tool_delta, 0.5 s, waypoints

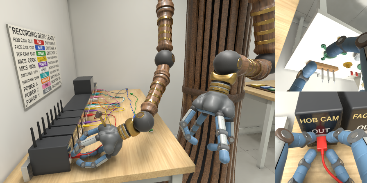R -239 391 558, -90 41 -12, 22 69 69, 35, tips 0 -27 179, 27 0 179, 0 28 179, -27 0 179. L 195 307 461, -33 91 -26, 94 30 -15, 32, tips 0 26 163, 144 0 160, 0 -26 162, -146 0 158. Base. Camera 436, -1 25 97, 100 3 0

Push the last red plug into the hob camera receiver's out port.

R503499477500500502499t500500499i499500499m500499500r500501499 L500500499500500500501t500501500i503500497m500500500r500500500 B500500500
